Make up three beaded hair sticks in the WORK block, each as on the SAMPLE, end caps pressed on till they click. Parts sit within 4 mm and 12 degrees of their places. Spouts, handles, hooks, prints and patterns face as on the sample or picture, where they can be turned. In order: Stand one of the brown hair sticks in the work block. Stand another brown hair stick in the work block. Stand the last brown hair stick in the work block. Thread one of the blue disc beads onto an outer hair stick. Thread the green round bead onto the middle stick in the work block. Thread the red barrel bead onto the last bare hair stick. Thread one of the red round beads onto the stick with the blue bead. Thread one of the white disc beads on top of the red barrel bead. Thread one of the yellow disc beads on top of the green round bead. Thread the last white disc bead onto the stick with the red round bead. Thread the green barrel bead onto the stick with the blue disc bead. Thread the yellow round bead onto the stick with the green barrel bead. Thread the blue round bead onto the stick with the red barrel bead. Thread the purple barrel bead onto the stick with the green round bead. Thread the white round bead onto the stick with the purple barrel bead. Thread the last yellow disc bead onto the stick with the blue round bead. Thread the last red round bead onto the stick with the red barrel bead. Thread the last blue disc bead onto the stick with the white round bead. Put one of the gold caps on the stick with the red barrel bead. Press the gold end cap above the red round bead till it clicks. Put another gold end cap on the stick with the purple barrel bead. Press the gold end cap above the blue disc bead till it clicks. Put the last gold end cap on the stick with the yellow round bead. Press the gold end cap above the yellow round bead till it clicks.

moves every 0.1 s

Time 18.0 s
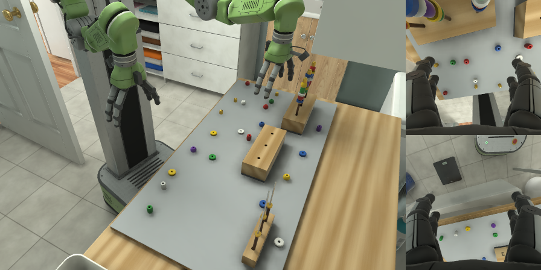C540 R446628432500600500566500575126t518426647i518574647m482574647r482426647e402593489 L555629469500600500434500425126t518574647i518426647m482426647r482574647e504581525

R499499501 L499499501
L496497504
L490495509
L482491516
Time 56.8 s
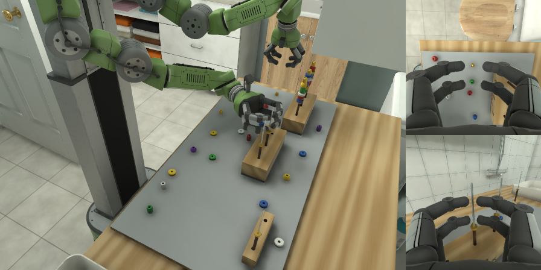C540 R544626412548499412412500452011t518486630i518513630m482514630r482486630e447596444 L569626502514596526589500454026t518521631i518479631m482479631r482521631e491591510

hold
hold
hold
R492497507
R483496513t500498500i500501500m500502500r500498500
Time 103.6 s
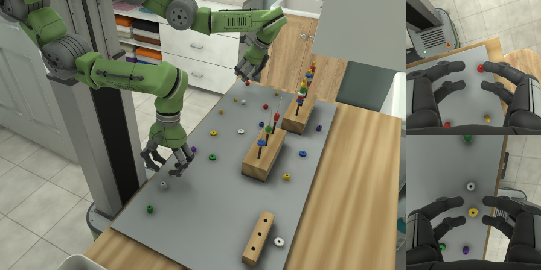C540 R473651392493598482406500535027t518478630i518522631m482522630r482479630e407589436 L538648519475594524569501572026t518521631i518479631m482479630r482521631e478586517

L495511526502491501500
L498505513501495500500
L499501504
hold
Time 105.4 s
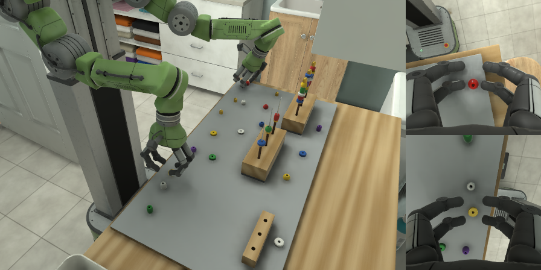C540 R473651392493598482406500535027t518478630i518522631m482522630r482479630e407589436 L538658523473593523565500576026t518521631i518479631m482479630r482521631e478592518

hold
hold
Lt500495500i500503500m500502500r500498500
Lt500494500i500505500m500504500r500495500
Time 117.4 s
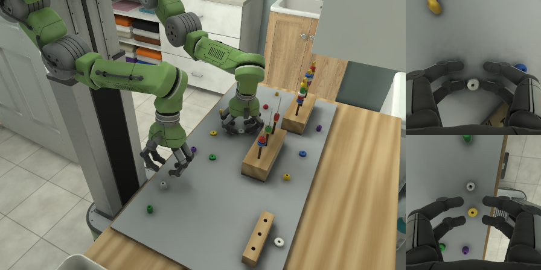C540 R473651392493598482406500535027t518478630i518522631m482522630r482479630e407589436 L528660448499598519600500508028t518522631i518478631m482479630r482522630e480593496

Lt500494500i500505500m500504501r500496501
Li500505500r500496501
Lt500500499i500501500m500502500r500498500
Lt500497497i500509495m500508496r500492496
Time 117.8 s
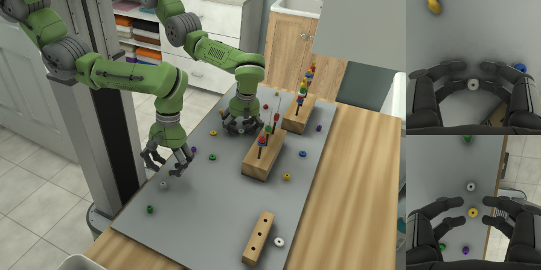C540 R473651392493598482406500535027t518478630i518522631m482522630r482479630e407589436 L528659448499598519600500508018t518517630i518482631m482482630r482518630e480594496

Lt500490494i500518489m500518490r500482490
L499501501t500484490i500525483m500525483r500475483
Lt500489494i500515491m500522486r500478487
Lt500507505i500489508m500500502r500501503
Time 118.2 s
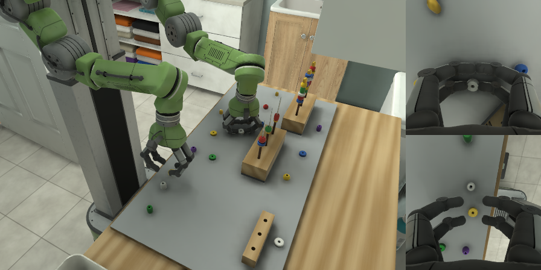C540 R473651392493598482406500535027t518478630i518522631m482522630r482479630e407589436 L528660448498598519600500508000t518508625i518496623m482484629r482515628e480594496

hold
Li500489506m500500502r500501503
Lt500503502m500501502r500500502
Lt500501501
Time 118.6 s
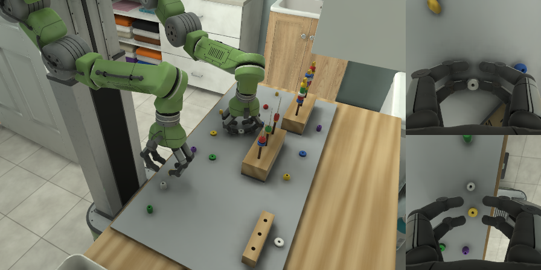C540 R473651392493598482406500535027t518478630i518522631m482522630r482479630e407589436 L528659448499598519600500508014t518515630i518485630m482483630r482517630e480593496

L499500501
L499494502
L499486502r500499501
L500477501500501500500m500502499r500498500
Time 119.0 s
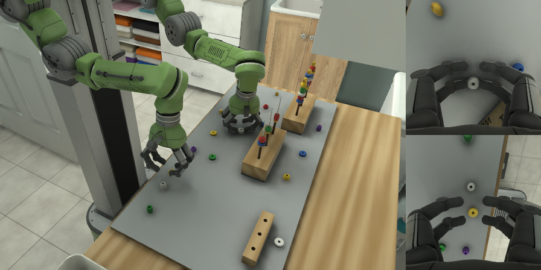C540 R473651392493598482406500535027t518478630i518522631m482522630r482479630e407589436 L528657448499598519600500508015t518516631i518484630m482483632r482518632e480593496

L500471501500503500500r500498499
L500462501500506500500m500503498r500497498
L500454501501509500500
L503448499501510500500
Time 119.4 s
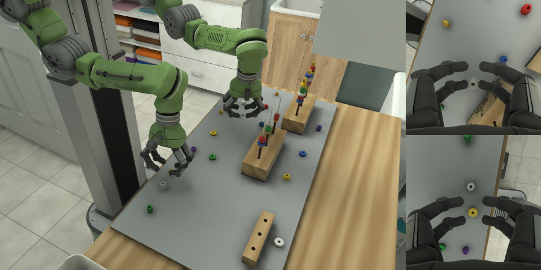C540 R473651392493598482406500535027t518478630i518522631m482522630r482479630e407589436 L528643448500598518600500501015t518516631i518484630m482483632r482517632e479586497

L505448497500510500500r500497498
L510449493500510500500m500503498
L515452488501510500500r500497498
L522459481501510500500
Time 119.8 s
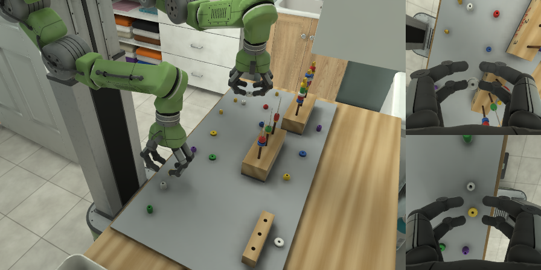C540 R473651392493598482406500535027t518478630i518522631m482522630r482479630e407589436 L532619445503598518599499484015t518516631i518484630m482484631r482517631e483572492

L529467476500510500500
L533476472500510500500
L533484471500509500500r500496498
L526496477499508500500m500504498
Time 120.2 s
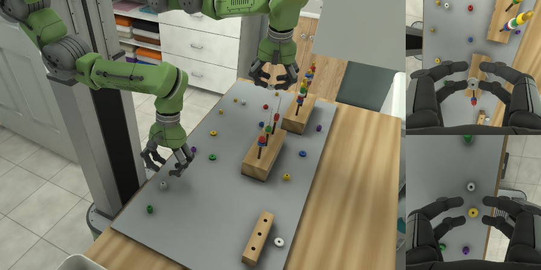C540 R473651392493598482406500535027t518478630i518522631m482522630r482479630e407589436 L546608433505598519595501470015t518516631i518484630m482483631r482517631e494561480

L516505486499506499500
L507506495
hold
hold
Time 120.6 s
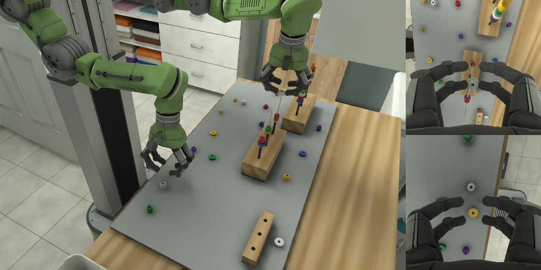C540 R473651392493598482406500535027t518478630i518522631m482522630r482479630e407589436 L551609429506598518594500465015t518516631i518484630m482484631r482516631e498561476

Lr500496498
hold
hold
Lm500505497
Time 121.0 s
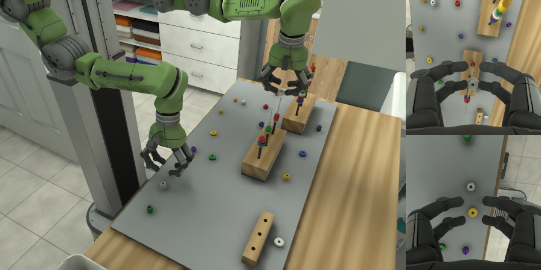C540 R473651392493598482406500535027t518478630i518522631m482522630r482479630e407589436 L551610429507598518594500465015t518516631i518484630m482484631r482516630e497561476

L499500501
hold
Lr500495499
hold
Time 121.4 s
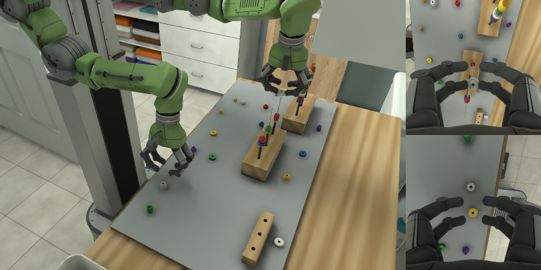C540 R473651392493598482406500535027t518478630i518522631m482522630r482479630e407589436 L551610429507598518594500465016t518516631i518484630m482484630r482516631e497561476

hold
Lm500505498r500495498
hold
L501502504
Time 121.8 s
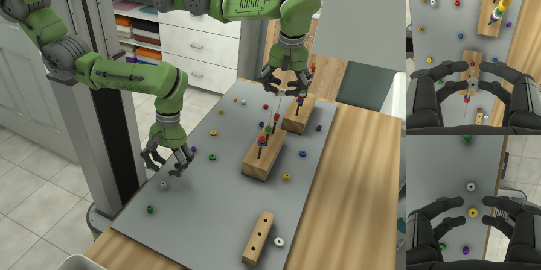C540 R473651392493598482406500535027t518478630i518522631m482522630r482479630e407589436 L551610429507598518594500465015t518516631i518484630m482484630r482516631e497561476

L503505508
L503506509r500494497
L502506508
L501506505
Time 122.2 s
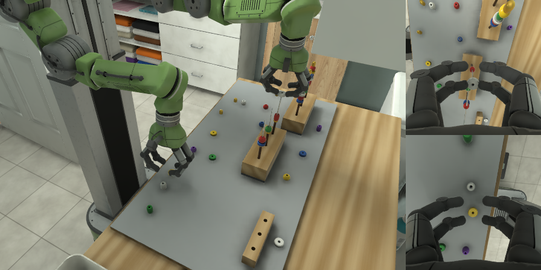C540 R473651392493598482406500535027t518478630i518522631m482522630r482479630e407589436 L552612432507598518594500465015t518516631i518484630m482484630r482516631e498564478

L500506502m500505499
L499505501
L499505501
L499509501
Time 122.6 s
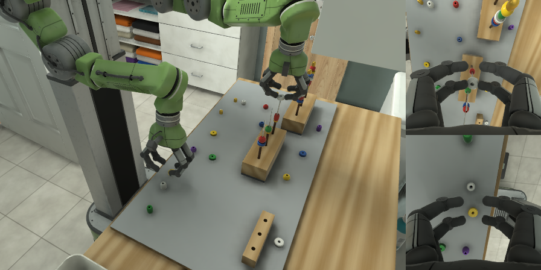C540 R473651392493598482406500535027t518478630i518522631m482522630r482479630e407589436 L553616432507598518594500465015t518516631i518484630m482484631r482515630e497565478

L499515501r500496498
L498521501
L499523501m500505497
L499521501
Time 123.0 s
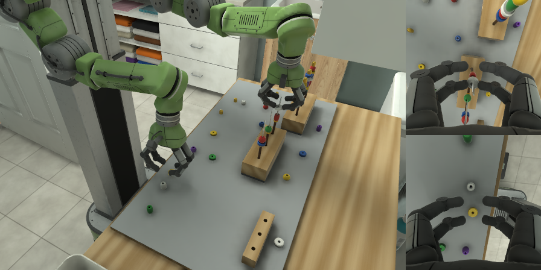C540 R473651392493598482406500535027t518478630i518522631m482522630r482479630e407589436 L552625432507598518594500465015t518516631i518484630m482484631r482515630e497570478

L499517501t500502500i500498500m500503497r500498498
L499510501t500505500i500495500m500498498r500503499
Li500495500r500504499
Lm500497499r500504500
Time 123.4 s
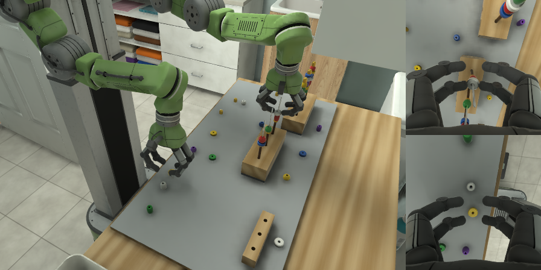C540 R473651392493598482406500535027t518478630i518522631m482522630r482479630e407589436 L552629432507598518594500465023t518520631i518481630m482483629r482517629e497573479

Lm500497500r500503501
Lm500497501r500502501
Lm500498502
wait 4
L499499501
hold
hold
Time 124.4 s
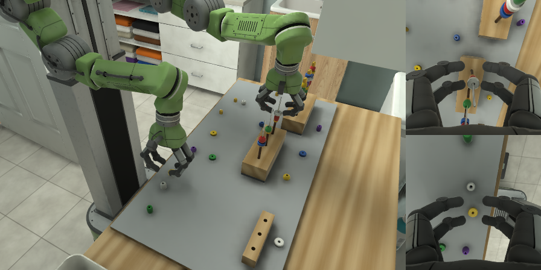C540 R473651392493598482406500535027t518478630i518522631m482522630r482479630e407589436 L552628432507598518594500465026t518521631i518479630m482479631r482520630e497573479

R500506501 L499489501
R501513501 L500478502
R501515500 L500467503
R500514501 L500461508500498500500
